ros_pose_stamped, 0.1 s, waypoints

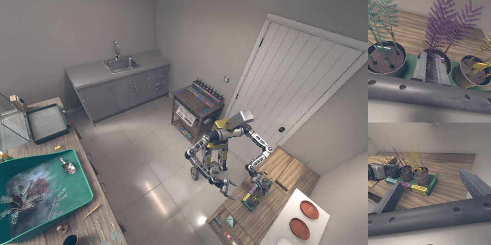R 568 -209 187, 61 75 -26, 77 -63 0, 110. L 591 119 88, 86 27 -44, 30 -95 0, 13. Base. Camera 805 -892 1475, -62 30 -73, 33 94 11
right_pose: {position: {x: 0.5679, y: -0.2095, z: 0.1869}, orientation: {x: -0.717, y: -0.339, z: -0.550, w: 0.261}}
right_gripper: {position: 0.1100}
left_pose: {position: {x: 0.5912, y: 0.1192, z: 0.0877}, orientation: {x: -0.837, y: -0.130, z: -0.525, w: 0.082}}
left_gripper: {position: 0.0131}
base: {forward: 0.0000, left: 0.0000, turn_left: 0.000}

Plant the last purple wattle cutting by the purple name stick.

right_pose: {position: {x: 0.5673, y: -0.2094, z: 0.1878}, orientation: {x: -0.719, y: -0.337, z: -0.550, w: 0.258}}
left_pose: {position: {x: 0.5691, y: 0.1163, z: 0.0977}, orientation: {x: -0.837, y: -0.135, z: -0.524, w: 0.083}}
